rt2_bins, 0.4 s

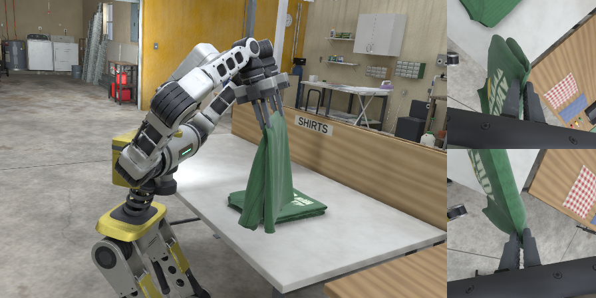R 387 -106 1249, 37 0 -93, 93 -3 37, 7. L 387 107 1249, 37 0 -93, 93 -3 37, 8. Base. Camera 576 -1153 1465, -27 92 -27, 95 30 8

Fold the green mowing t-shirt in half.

0 128 128 128 128 128 128 244 128 128 128 128 128 128 241 143 130 180
